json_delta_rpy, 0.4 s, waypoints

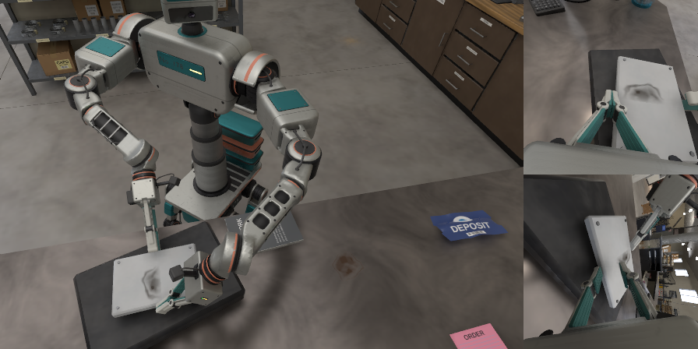R 645 305 111, 61 62 -49, 34 35 87, 39. L 758 441 107, 49 -50 -71, -74 -67 -3, 0. Camera 934 797 947, -59 -33 -73, -51 86 3

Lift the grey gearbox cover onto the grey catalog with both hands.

{"right": {"position": {"x": -29.0, "y": 17.3, "z": 23.1}, "rotation": {"roll": 2.2, "pitch": -2.6, "yaw": 4.9}, "grip": 0.23}, "left": {"position": {"x": -55.0, "y": 7.1, "z": 9.6}, "rotation": {"roll": -1.7, "pitch": 1.0, "yaw": 3.3}}}
